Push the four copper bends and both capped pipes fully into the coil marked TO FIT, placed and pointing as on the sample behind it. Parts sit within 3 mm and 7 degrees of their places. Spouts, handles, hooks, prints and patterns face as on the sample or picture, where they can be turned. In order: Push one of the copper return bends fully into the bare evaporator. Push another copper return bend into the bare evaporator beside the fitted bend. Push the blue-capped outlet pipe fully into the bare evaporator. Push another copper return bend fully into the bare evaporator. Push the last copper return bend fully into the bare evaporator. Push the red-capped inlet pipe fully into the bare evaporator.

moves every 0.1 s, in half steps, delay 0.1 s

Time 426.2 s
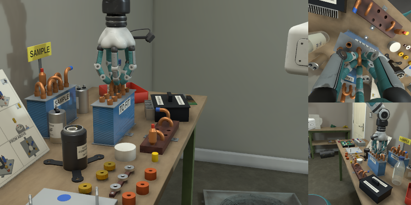C516 R475559521500600498438499422023t500480646i518496647m508510648r484521646l486496646e544433479

Rt500498500i501499500m501501500r499501500l499500500
Rt500495500i505497500m503504499r497504500l495498500
R504498501t500494500i505497500m504506499r497505500l492497500
R502492501t500497500m506508499r497505500l492497500
R500484500t500501500i498500500m499498500r501500500l502500500
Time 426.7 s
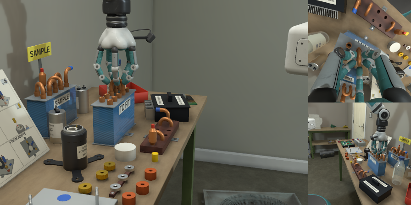C516 R476559521500600498438499422035t500475646i522493647m511515646r481526646l480494646e544433479

R500478500t500504500i495501500m497496500r502497500l504501500
R500478500m497496500
R500482500502502501500t500504501i495502500m497495500r502496501l505502500
R502488501t500504500i495502500m497496500r502497500
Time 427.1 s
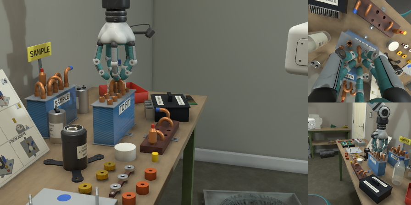C516 R475555521500600499438499422027t500479646i518494647m509512647r483523647l484495647e545431478

R502494501502500501500t500504500i495502500m497495500r503496500l505502500
R502496501502500501500t500505500i494502500m496495500r503496500l505502500
R503498499t500504500i494502500m496495501r503496500l505502500
R504500499t500505500i494502499m496494501r503496500l505502500
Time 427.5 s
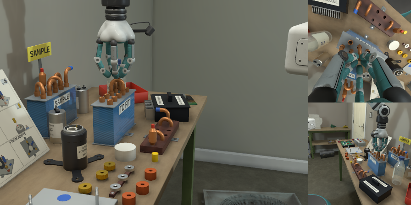C516 R475554521500600500437500422015t500485647i512496648m505508648r486518647l490497647e545431478

R504504501t500505500i493503501r503496500l507502502
R502506501t500505500i492503501r503496500
R502510501t500506500r503496500l506501500
R504514499t500507499m500497499r504495500
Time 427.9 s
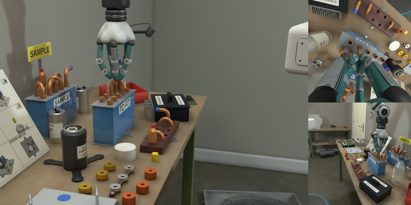C516 R475555521500600500437500422008t500488648i509496652m502506650r490514647l493498651e545431478

R504520499t500508498i495503497r504495499l504500498
R504522499i495502497m500496499r504494499
R504524499t500507498r505493499
R504530499m500497499r505493498l502499499
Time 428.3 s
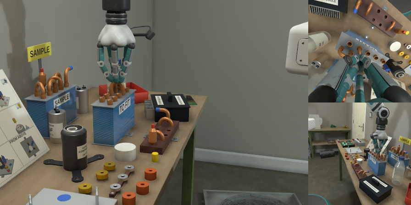C516 R475557521499600500437500422006t500490649i511497652m502507650r491512649l494500650e544432478

R504536499m501497499r507491500l502498499
R507542498t500510494i486504493m496491495r510487495l510501495
Rt500512494i484505492m495490494r509488491l512502494
R509544499
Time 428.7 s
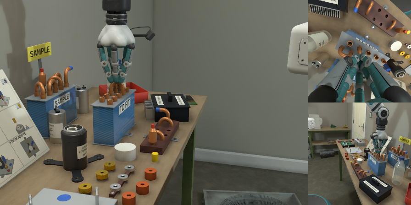C516 R475557521499600501437500422003t500490650i511496652m502504649r492511652l494498650e544433479

Rm494490495l513504494
hold
R507542498
R507532498
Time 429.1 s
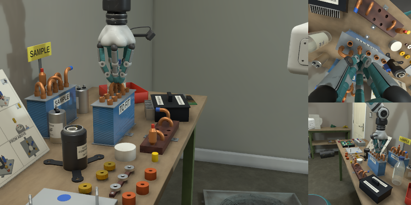C516 R475557521499600501437500422004t500490650i511497652m502505650r491511650l493499650e544433479

R507518498t500509495i487504494m495491496r507491494l511502495
R507504498t500503498i495501498m498497498r503496498l504501498
R507492498t500499500i501500500m501500500r500501500l500499500
R508478501500508500500i501500497m502501498r500500499l499499498
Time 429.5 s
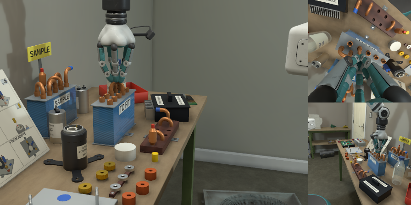C516 R475556521500600500437500422005t500489650i511497652m502505650r490513650l493499651e545432478

R514466503500520500500t500499498i501500496m505506499r500500497l494497499
R536468506500534500500t500497498i502499496m507508499r500501497l492496499
R559480514500548500500t500494498i505498497m507507498r498503498l493496497
R578498521500556500500t500492498i507497498m507507498r496506498l492496497
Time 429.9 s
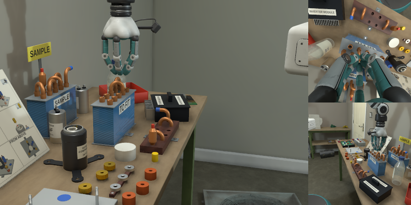C516 R482551522500600500420500439014t500486648i514496647m507511648r490514647l487496649e550426478

R585514523500560500500t500491499i509497499m507508499r494508499l491497498
R584530521500562500500t500492500i508497500m506507500l491497500
R578542519500562500500r498503500
R573556517500560500500t500498500l497499500
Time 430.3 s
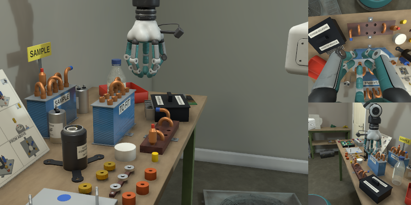C516 R499557527500600500402500481033t500476647i523493647m514519647r485521646l478493647e556422481

R568566517500558500500i501500500r501499500
R559570514500554500500m500501500
R547566512500546500500
R530554506500528500500
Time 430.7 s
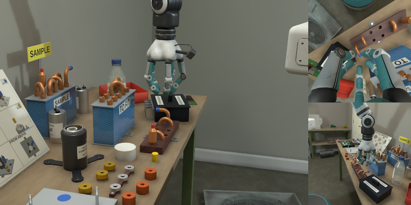C516 R512571530500600500402500521033t500475647i524492647m514520647r485520646l477493646e556427488

R516540503
R506522500
R502508501
hold
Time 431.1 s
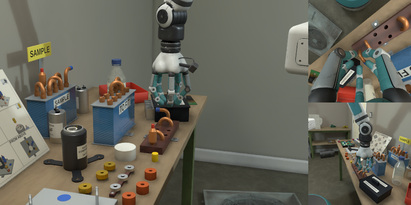C516 R513577531500600500403500525033t500475647i524492647m514520647r485520646l477493646e555431490

hold
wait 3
R503514499
R503528499500502500500
R503530499
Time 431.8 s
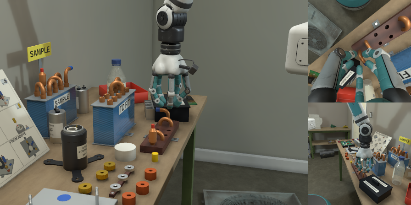C516 R514581531500600500403500526033t500475647i524492647m514520647r485520646l477493646e554433491

R501524498t500502500i498500500m499498500r501499500l501500500
R501518498i498500499m499498499
R502512501t500505498i494502497m496494497r504495497l506502497
R502508501t500502500i499501500m499499500r500499500l501500500
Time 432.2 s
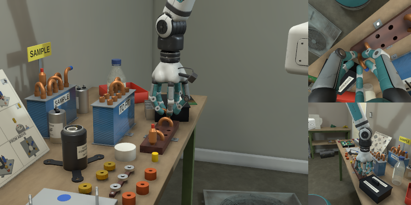C516 R513585531500600500403500526028t500478646i521493646m513518646r487518646l478493646e552436493

R503508499t500504500i497501501m498498501r502498501l503501501
R503508499t500503501m501502502r498503502
R502506501t500503500i496501500m501502500l504501500
Rt500503499i496501498m497496498r503496498l504501498
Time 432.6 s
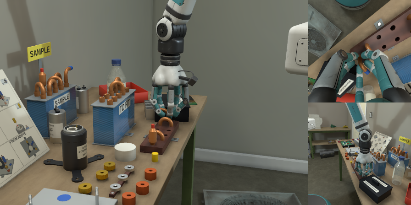C516 R514587531500600500403500526026t500482647i518494647m513518647r486519647l481494647e552437493

Rt500507496i490503494m492489494r508489494l510503494
Rt500502500i498501500m498498500r502497500l502501500
Rt500502501i500500502m499499502r501499502l501500502
Ri501500503m503505503r497505503l499500503
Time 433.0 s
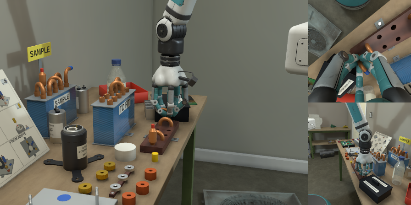C516 R514587531500600500403500526015t500486646i514495645m509513646r490514646l486495645e552437493

Rt500503501i498501501m502503501r498503501l502501501
Rt500504500i496501500l504502500
Rt500505500i496501500l505502500
Rt500505500i495501500l505501500
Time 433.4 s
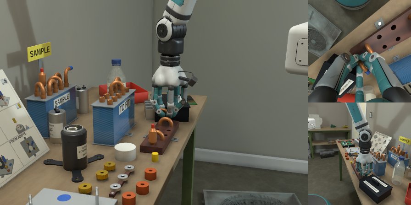C516 R514587531500600500403500526018t500489647i512496647m511516647r488517647l488497647e552437493

Rt500500499i495501500l506501500
Rt500499499i494501500l501500499
Rt500507496i492502495m496494496r505493496l509502494
Rt500513494i484505489m491487492r509487492l517505489
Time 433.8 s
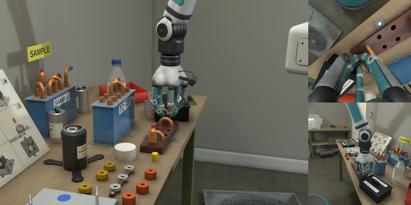C516 R514587531500600500403500526016t500490646i510497648m510515646r489515646l489497647e552437493

Rt500517490i479506483m488483488r512483488l523507484
R500498500500500500500r510486490
Rt500514491i480505485m490487490
Ri480505486
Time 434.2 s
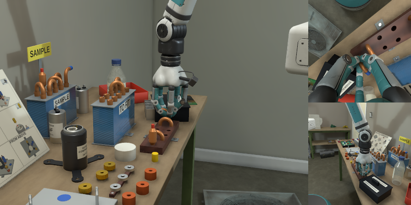C516 R514587531500600500403501526008t500493645i509499646m509512644r491512644l491498646e552437493

Ri480504486l521505485
hold
R498496499
R498482499
R497464501
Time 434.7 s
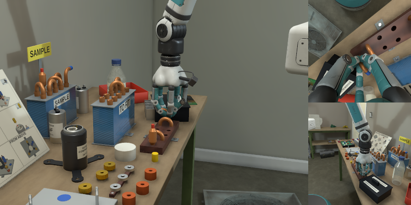C516 R514587530501600500403501526008t500493645i509499646m509512644r491512644l491498646e552437493

R496442501502504501500
R494426500500510500500
R488420498499532502500t500511493i483504488m492491493r508490493l518503488
R481424500499556502500t500509495i486503491m493493496r506493496l516502491
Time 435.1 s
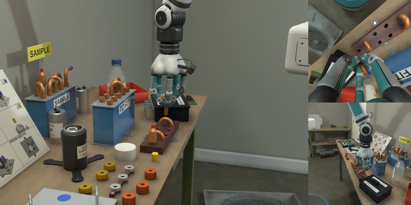C516 R512574531500600500405500532007t500493645i509499646m508511644r491512644l490499646e556427488

R475428500500566500500t500510494i485503490m493493495r506492494l517503489
R473430499500566500500t500512493i483504488m492491493r508490493l520504487
R473432499500566500500t500513491i481505486m491489491r509488491l522504485
R471434498498566499500t500514491i480505486m490488491l523504484
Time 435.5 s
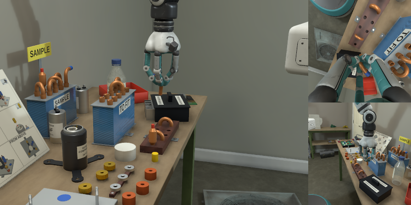C516 R507559530500600500431499572008t500493646i509499646m508511644r491512644l490498647e559421482

R464442500498568499500
R460452501500568500500
R451466500500566500500i480504486m490489492r510488491l522504485
R446476498500566500500
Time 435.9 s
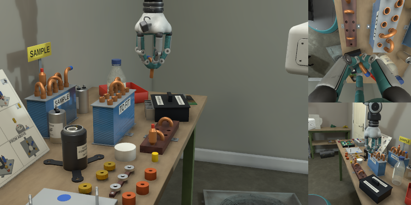C516 R498547530500600500474500597007t500494645i509499646m508511644r491512644l490499646e558420480

R439488498500564500500
R439496498501558503500
R452502498501542503500
R466500499500524500500
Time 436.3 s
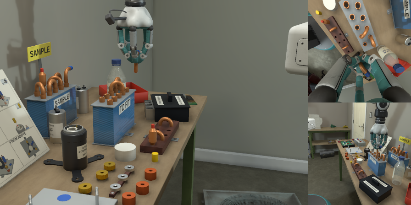C516 R485545530500600500519500598007t500494645i509499646m508511644r491512644l490499646e552425480

R483500500t500511493i482504488m492491494r508490493l520502487
R494498500499502502500t499509495i485502491m494494496r506493496l517500490
hold
Ri486503491r506493495l518501489
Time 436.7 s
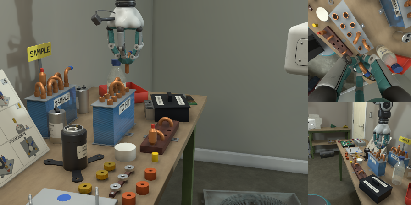C516 R481546530500600500526500597008t500493646i509499646m508512644r491512645l490498647e550427480

Rr506492494l516504490
hold
hold
R502512501492502499500l517503490
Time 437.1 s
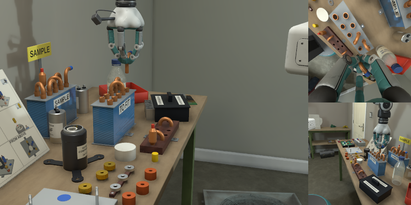C516 R481546530500600500525500597008t500493646i510500646m508512644r491512645l490499647e551426480

R502526501484504497500
R501542503486504497500r507493495
R501548503492502499500l517503489
R503540499
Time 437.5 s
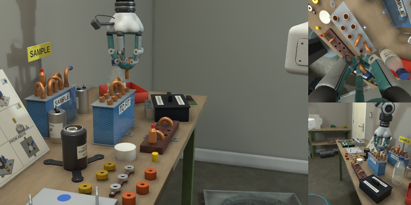C516 R481553530502600491528508596008t500493646i510500646m508512644r491512645l490499647e547434485

R503524499
R503512499
R503510499
hold
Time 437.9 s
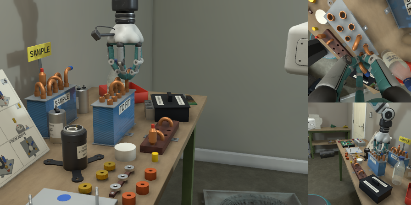C516 R481558530502600490528509596008t500493646i510500646m508512644r491513645l490499647e546436486

Rt500511493i484503490m493492495r507491494l519503488
Rt500512492i482503488m492490494r509489493l521504486
Rt500514491i480504486m491489492r510488491l523504484
Rt500516489i476506482m488485488r512484488l526506480
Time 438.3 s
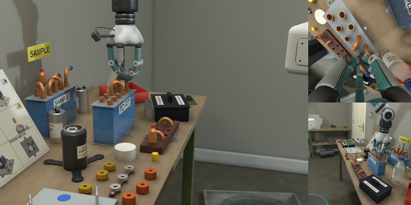C516 R481558530501600490528509596008t500494645i509499646m508512644r491512645l491498646e546436486

Rt500525480i465509468m481475476r519475475l537510465
R504504499t500528476i462510462m479472471r522472470l540511459
R504510499t500528476i462510461r522472470
R504516499l541509458
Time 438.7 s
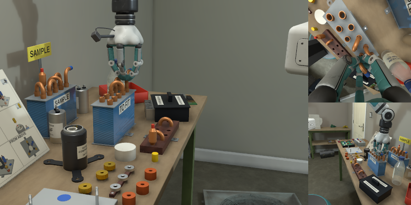C516 R481559529501600490528509596006t500495645i509500645m508511644r491511644l491499646e546436486

R506520502
R506522500
R507528498m479470468r522471468l540510460
R507534498
